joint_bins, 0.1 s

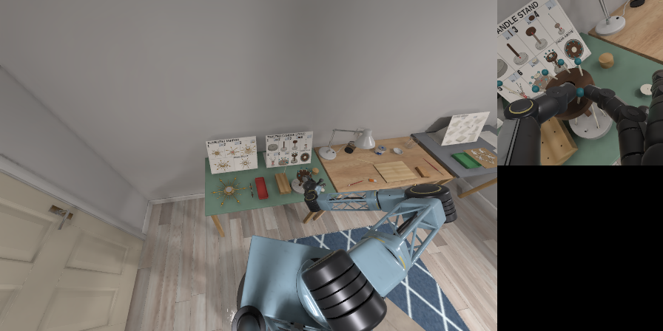R joints 53 92 38 116 -17 -68 66, 734 -105 996, 89 -10 -44, -29 -87 -40, 8, tips 0 -17 175, 30 105 172, 0 14 177, -30 102 174. Torso joints 863. Base. Camera 13 217 2011, 60 11 -79, 18 -98 0

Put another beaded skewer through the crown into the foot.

128 129 128 127 128 128 128 0 128 128 128 128 128 128 128 128 128 128 128 128 128 128 128 128
